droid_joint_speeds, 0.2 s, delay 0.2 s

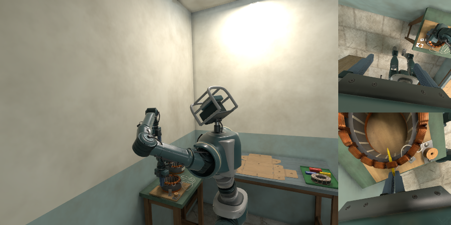R joints 53 16 -63 83 -128 98 -23, 478 -57 88, 1 0 -100, -98 19 -1, 5. L joints 127 50 -89 110 -56 108 -114, 351 201 466, 0 0 -100, 0 -100 0, 110. Torso joints 467. Base. Camera -259 1061 791, 50 -86 -11, -87 -49 -5

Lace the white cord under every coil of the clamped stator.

[0.00, 0.01, 0.00, 0.01, 0.01, 0.00, -0.01, 0.82, 0.00, 0.00, 0.00, 0.00, 0.00, 0.00, 0.00, 0.00, 0.000, 0.000, 0.000, 0.00]
